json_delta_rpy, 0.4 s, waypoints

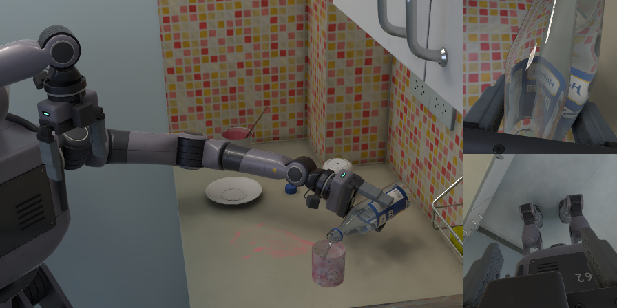R 339 43 365, 0 0 -100, 0 -100 0, 94. L 680 570 107, 96 7 -26, -27 13 -96, 68. Camera 1233 -639 889, -56 70 -43, 79 61 -4

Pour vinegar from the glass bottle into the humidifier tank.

{"right": {"position": {"x": -0.4, "y": -0.4, "z": 0.2}}, "left": {"position": {"x": -0.9, "y": -0.3, "z": 2.8}, "rotation": {"roll": 0.5, "pitch": 0.1, "yaw": 0.0}, "grip": 0.61}}
